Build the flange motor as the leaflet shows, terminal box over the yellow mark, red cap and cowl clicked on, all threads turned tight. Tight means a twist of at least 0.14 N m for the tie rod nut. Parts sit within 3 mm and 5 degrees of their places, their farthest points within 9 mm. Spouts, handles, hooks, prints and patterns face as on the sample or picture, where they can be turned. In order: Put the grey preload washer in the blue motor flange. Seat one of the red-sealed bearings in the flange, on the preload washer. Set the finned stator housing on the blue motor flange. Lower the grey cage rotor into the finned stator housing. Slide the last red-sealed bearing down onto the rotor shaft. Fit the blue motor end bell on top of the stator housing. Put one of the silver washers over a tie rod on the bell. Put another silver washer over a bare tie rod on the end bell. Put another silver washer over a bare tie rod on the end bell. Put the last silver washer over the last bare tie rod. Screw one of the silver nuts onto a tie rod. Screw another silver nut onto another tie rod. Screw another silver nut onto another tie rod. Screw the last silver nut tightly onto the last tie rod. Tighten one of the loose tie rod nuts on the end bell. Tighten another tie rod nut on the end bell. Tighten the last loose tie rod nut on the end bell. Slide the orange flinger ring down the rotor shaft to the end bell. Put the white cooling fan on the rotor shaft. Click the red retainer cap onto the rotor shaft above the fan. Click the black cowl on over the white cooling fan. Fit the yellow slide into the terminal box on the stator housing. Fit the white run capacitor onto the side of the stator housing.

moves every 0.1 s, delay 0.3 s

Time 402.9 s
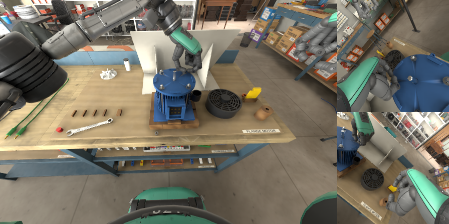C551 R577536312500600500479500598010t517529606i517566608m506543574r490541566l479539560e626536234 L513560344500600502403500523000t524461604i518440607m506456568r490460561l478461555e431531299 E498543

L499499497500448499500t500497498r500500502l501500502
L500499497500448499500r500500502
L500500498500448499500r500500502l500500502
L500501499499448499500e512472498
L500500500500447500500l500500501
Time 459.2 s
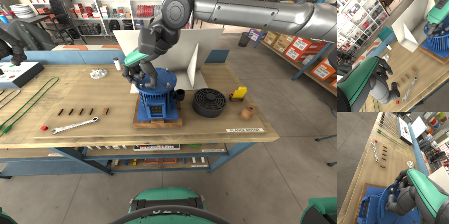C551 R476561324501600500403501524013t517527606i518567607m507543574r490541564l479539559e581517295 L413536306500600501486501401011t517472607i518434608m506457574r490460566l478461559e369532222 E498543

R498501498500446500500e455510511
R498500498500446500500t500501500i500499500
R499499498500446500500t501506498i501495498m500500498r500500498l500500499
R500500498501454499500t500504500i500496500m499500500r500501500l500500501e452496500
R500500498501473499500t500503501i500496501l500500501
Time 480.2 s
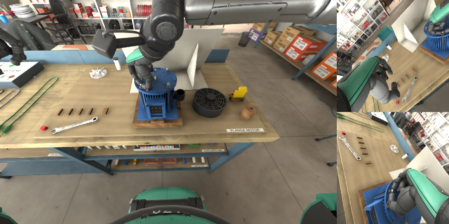C551 R476561323500600500440500580002t517532606i519556607m506544573r490540565l479539559e577508294 L413535306500600501486501401011t517472607i518434608m506457574r490460566l478461559e369532222 E498543

R500501500500514500500t500499499i500499499m500500502r500500502l500500502
R500501500t500497500i500500499
R500501500500499500500t501496501i500502499r500500501
R500500500500503500500t500496501i500502500
R500499499500513500500t500496499i500504500
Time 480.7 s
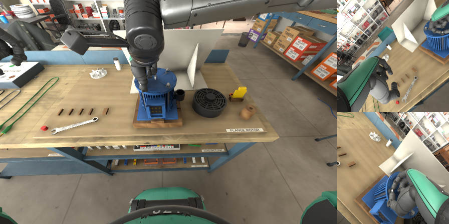C551 R477561323500600500470500595002t517533606i519557608m506543572r490540565l479539558e571503294 L413536306500600501486501401011t517472607i518434608m506457574r490460566l478461559e369532222 E498543

R500499499500515500500t500496499i499508500
Rt500499500m500500501r500500501
R500500500500502500500i499505500
Rt500501500l500500501
Rt500501500i499500500
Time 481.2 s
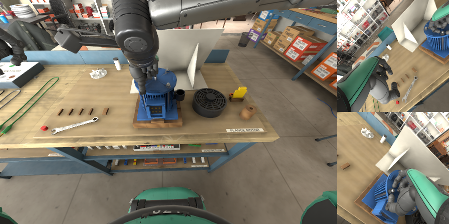C551 R477561323500600500484500599012t517526606i519564607m506543573r490540565l479539559e568502294 L413536306500600501486501401011t517472607i518434608m506457574r490460566l478461559e369532222 E498543

R501499500500501500500
R501499500500503500500i500499500
R501499500500492500500e507500498
R500500501500474500500
R500500501500461500500
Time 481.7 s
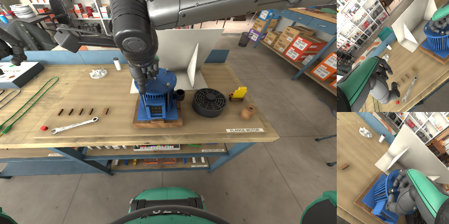C551 R477561323500600500485500599012t517528607i517566608m506543574r490540566l479539560e567502294 L413536306500600501486501401011t517472607i518434608m506457574r490460566l478461559e369532222 E498543

R500500501500457500500e529520499
R500500501500457500500
R498500501500457501500
R498500501500457501500
R498500501500457500500
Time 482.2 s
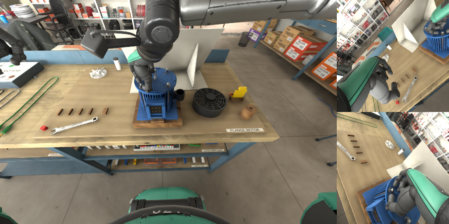C551 R477561323501600500436501577012t517528607i518566607m506543574r490540566l479539560e576507294 L413535306500600501486501401011t517472607i518434608m506457574r490460566l478461559e369532222 E498543

R499500500501466501500t500505500i500495500e497519506
R499500499500481501500
Ri500495500
R500500500500501500500i500495500
Rt500501500i500495500
